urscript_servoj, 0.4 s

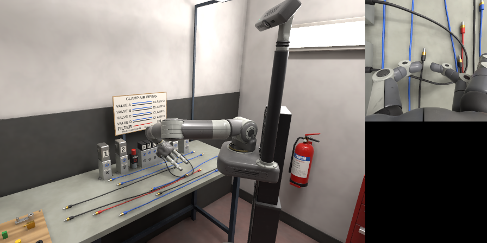R joints -43 83 -71 102 -104 -79 9, 501 -152 53, -36 -36 -86, -83 54 12, 18, tips 0 -22 158, 30 124 157, 0 19 160, -30 125 157. Torso joints 883. Base. Camera 46 1106 720, 29 -92 -27, -95 -30 2
servoj([-0.7554, 1.4468, -1.2392, 1.7794, -1.8139, -1.3801, 0.1625])
rq_move(225)
set_thumb([0.000, -0.022, 0.158])
set_index([0.030, 0.124, 0.157])
set_middle([0.000, 0.019, 0.160])
set_ring([-0.030, 0.125, 0.157])
set_torso([0.883])
set_base([0.000, 0.000, 0.0000])

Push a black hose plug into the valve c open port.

servoj([-0.7155, 1.4665, -1.2058, 1.7368, -1.8009, -1.4001, 0.2505])
rq_move(226)
set_thumb([0.000, -0.021, 0.158])
set_ring([-0.030, 0.124, 0.157])
set_base([0.000, 0.000, 0.0002])
